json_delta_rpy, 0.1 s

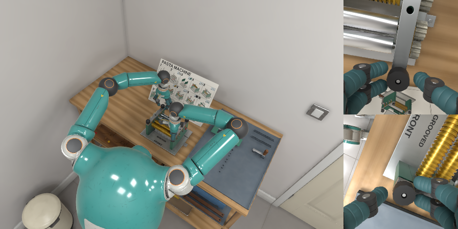R 359 -124 145, 0 0 -100, 98 20 0, 29, tips 0 -23 145, 12 23 147, -12 23 147. L 556 3 144, 1 0 -100, 17 99 0, 29, tips 0 23 146, 12 -22 147, -12 -23 147. Base. Camera -371 -264 1249, 62 13 -78, 29 -96 6

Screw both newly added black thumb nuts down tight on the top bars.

{"right": {"position": {"x": 0.7, "y": -0.6, "z": 0.1}, "rotation": {"roll": 0.1, "pitch": 0.0, "yaw": 11.6}}, "left": {"position": {"x": -0.6, "y": 0.2, "z": 0.2}, "rotation": {"roll": -0.2, "pitch": 0.1, "yaw": 11.0}}}
